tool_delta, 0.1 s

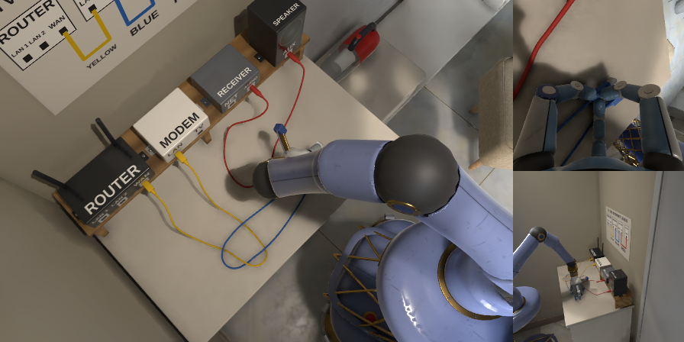R 117 989 316, 37 84 40, 92 -27 -29, 9, tips 0 -12 131, 11 7 131, -10 7 131. Camera 996, -1 96 28, 100 1 0

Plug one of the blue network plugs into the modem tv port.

R500500499500500500491t500502499i497498500m501498499
